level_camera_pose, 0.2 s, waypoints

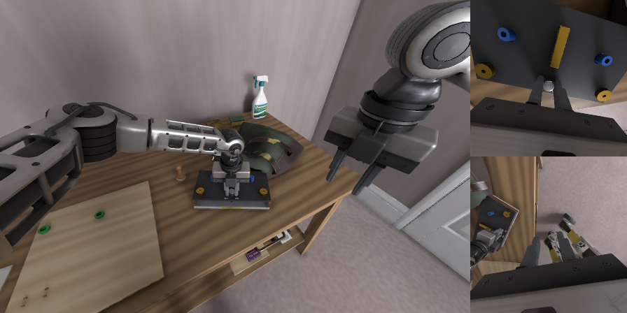R 199 229 203, 0 100 0, 71 0 -71, 34. L -12 465 364, 0 100 0, 100 0 -1, 20. Base. Head 6 40. Camera 1314, 0 64 77, 100 0 0
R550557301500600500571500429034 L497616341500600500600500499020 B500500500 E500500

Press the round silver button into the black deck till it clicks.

L497616341500600500600500499000
